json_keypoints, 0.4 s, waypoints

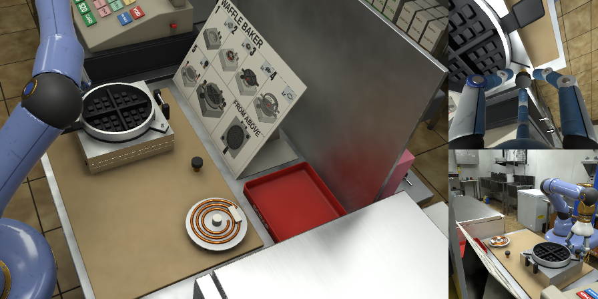R 393 368 129, 0 0 -100, -55 83 0, 38, tips 0 -28 147, 23 13 146, -23 13 146. Base. Camera 256 -578 938, 37 56 -74, 88 -46 8
{"arm": {"points": [393.1, 368.7, 248.8, 409.4, 344.4, 128.9, 377.4, 392.4, 128.7], "thumb": [0.0, -27.5, 146.5], "index": [23.1, 13.3, 146.4], "middle": [-22.9, 12.9, 146.2]}, "base": [0.0, 0.0, 0.000]}

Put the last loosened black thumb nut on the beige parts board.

{"arm": {"points": [392.9, 368.9, 249.9, 382.9, 340.7, 130.0, 402.7, 395.8, 129.7], "thumb": [0.0, -27.5, 146.4], "index": [23.5, 13.5, 146.5], "middle": [-23.2, 12.9, 145.9]}, "base": [0.0, -0.2, 0.000]}
